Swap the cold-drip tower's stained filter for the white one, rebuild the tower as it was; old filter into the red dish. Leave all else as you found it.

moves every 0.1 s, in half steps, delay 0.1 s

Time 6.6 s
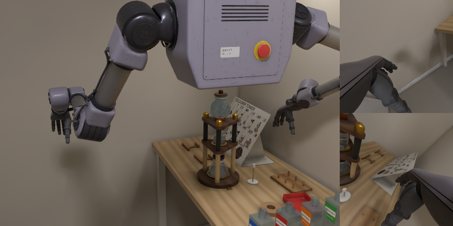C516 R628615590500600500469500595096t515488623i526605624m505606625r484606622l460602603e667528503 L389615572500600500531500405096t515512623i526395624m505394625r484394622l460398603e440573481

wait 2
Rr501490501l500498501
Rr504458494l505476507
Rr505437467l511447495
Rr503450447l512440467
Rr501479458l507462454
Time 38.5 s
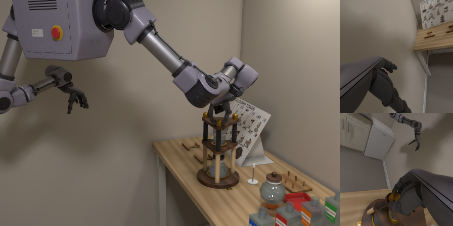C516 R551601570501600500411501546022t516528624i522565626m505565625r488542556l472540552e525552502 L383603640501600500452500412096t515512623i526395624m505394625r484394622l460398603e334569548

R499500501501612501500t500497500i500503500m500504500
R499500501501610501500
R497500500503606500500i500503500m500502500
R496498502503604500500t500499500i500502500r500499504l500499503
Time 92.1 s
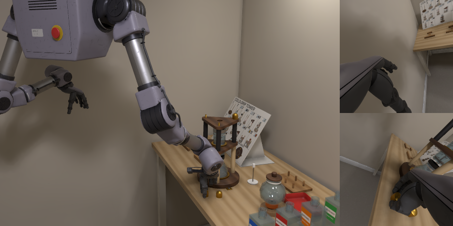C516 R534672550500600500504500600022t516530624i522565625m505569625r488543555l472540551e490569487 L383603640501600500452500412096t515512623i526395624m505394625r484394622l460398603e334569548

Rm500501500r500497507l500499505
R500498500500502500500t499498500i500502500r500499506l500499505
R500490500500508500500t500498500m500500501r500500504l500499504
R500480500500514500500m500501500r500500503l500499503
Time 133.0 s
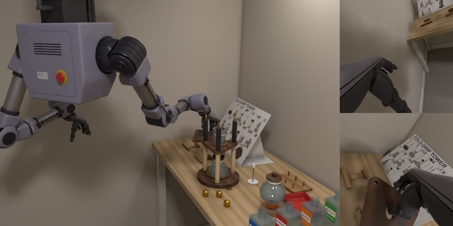C516 R550642650500600500567500574038t515519624i523573625m505573625r488543556l472540551e488592565 L383641640501600500452500412096t515512623i526395624m505394625r484394622l460398603e334604548

R500542500t502524494i499490498e500544500 L500544500e500544500
R500542500m500488496e500544500 L500542500e500544500
R501542501t502522495e500544500 L500542500e499544501
R500538500t502521495i499491498m500489496e500544500 L500538500e497544503
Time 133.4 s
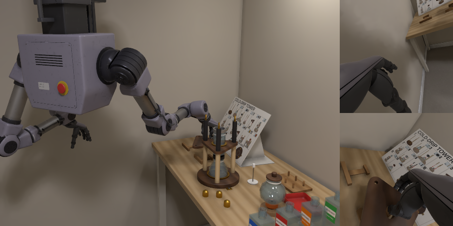C516 R550651650500600500567500574038t515520624i523573625m505573625r488543556l472540551e488601565 L383650640501600500452500412096t515512623i526395624m505394625r484394622l460398603e334613548

R500528500e500542500 L500530500e496540504
R500516500m500489497e500528500 L500518500e497526503
Rt502522495
R501500501i499490498
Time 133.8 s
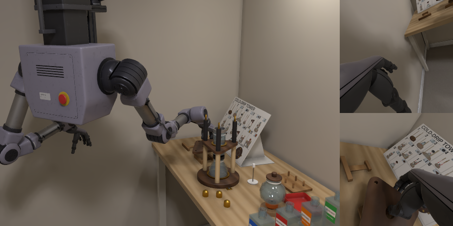C516 R550657649500600500567500574038t515520624i523573625m505573625r488543556l472540551e488609565 L383656640501600500452500412096t515512623i526395624m505394625r484394622l460398603e334621548

hold
hold
hold
R500516500
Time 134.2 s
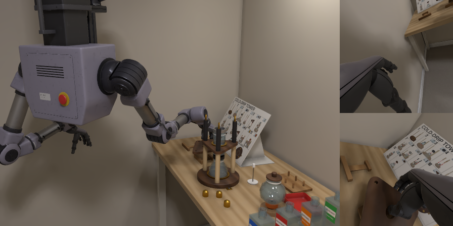C516 R550657650500600500567500574038t515520624i523573625m505573625r488543556l472540551e488609565 L383656640501600500452500412096t515512623i526395624m505394625r484394622l460398603e334621548

R500532500
R499542499501500501500
R500540500
R500538500
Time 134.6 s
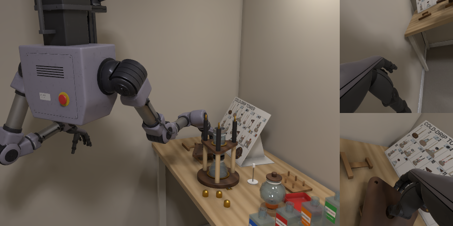C516 R550662650500600500567500574038t515520624i523573625m505573625r488543556l472540551e488609565 L383656640501600500452500412096t515512623i526395624m505394625r484394622l460398603e334621548

R500530500t501516497i500493499m500492498
R500518500t500505499i500498499m500497499
Rt500499500i500501500m500501500
hold
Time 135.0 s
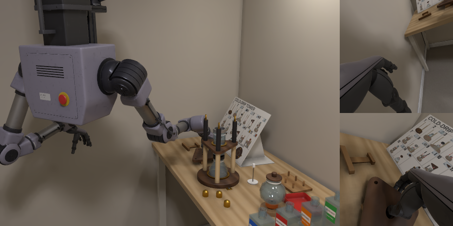C516 R550668650500600500567500574039t515519624i523573625m505573625r488543556l472540551e488608566 L383656640501600500452500412096t515512623i526395624m505394625r484394622l460398603e334621548

Ri500501500m500501500
Rt501500500i500501500m500501500
Rt500498500i500503500m500503500
Rt500494500i501506500m500506500r500499503l500499502
Ri501506500m500506500r500499505l500499504
Rt500497500r500499505l500499504
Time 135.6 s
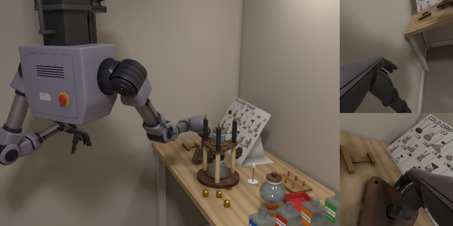C516 R550669650500600500567500574047t515515624i523577625m505577625r488542556l472540552e489608566 L383656640501600500452500412096t515512623i526395624m505394625r484394622l460398603e334621548

Rr500499506l500499505
Rr500499505l500499504
Rr500499504l500499503
hold
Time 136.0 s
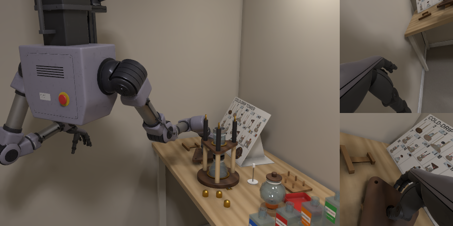C516 R550669650500600500567500574054t515512624i524581625m505581625r489541564l473538558e489608566 L383656640501600500452500412096t515512623i526395624m505394625r484394622l460398603e334621548

R500500500500502500500l500500501
hold
R500500500500500500500
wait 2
R500482500
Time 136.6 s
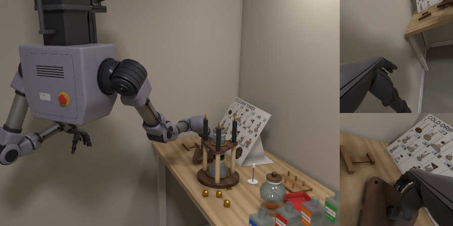C516 R550669650500600500568500574054t515512624i524581625m505581625r489540566l473538559e488608566 L383656640501600500452500412096t515512623i526395624m505394625r484394622l460398603e334621548

R500458500500498500500t500499500i500502500m500502500
R501432499497492500500t500495500i500505500m500505500
R504416496493486502500t500493500i501507500m500507500
R507404487490476502500m500505500
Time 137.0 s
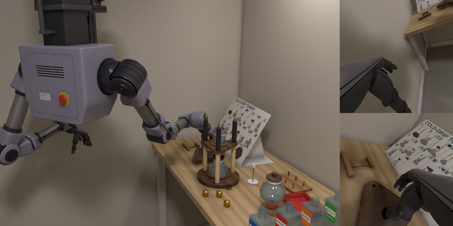C516 R550661649500600500566500575057t515511624i524583625m505583625r489540566l473538559e488609565 L383656640501600500452500412096t515512623i526395624m505394625r484394622l460398603e334621548

R508396474490468505500
R509398459493464504500
R510398446496462504500
R508408433500462503500
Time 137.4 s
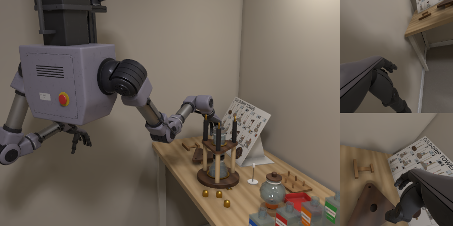C516 R552640644499600494550506587068t515505624i524588625m505588625r489540566l473538559e493608563 L383656640501600500452500412096t515512623i526395624m505394625r484394622l460398603e334621548

R508414425503462506500
R509420418506460506500
R512424415507460507500
R510428411507462507500
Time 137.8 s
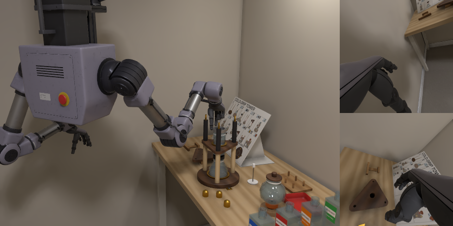C516 R553622630499600496524504597068t515505624i524588625m505588625r489540566l473538559e504610553 L383656640501600500452500412096t515512623i526395624m505394625r484394622l460398603e333621548

R510432408507462507500
R509440406507462507500
R506448406504462507500
R503462409504464504500
